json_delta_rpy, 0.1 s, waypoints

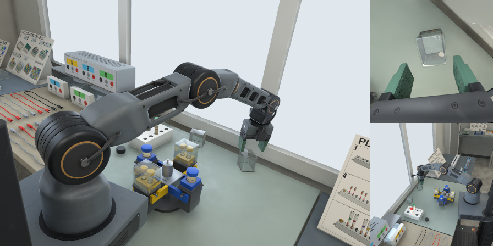R 641 -261 106, 10 7 -99, 57 -82 -1, 69. Base. Camera -266 -369 591, 83 35 -43, 43 -90 9

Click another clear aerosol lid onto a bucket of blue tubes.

{"arm": {"position": {"x": 2.8, "y": -1.3, "z": -0.7}, "rotation": {"roll": -0.1, "pitch": -0.1, "yaw": 0.3}}, "base": {"forward": 0.7, "left": 0.0, "turn_left": 0.0}}
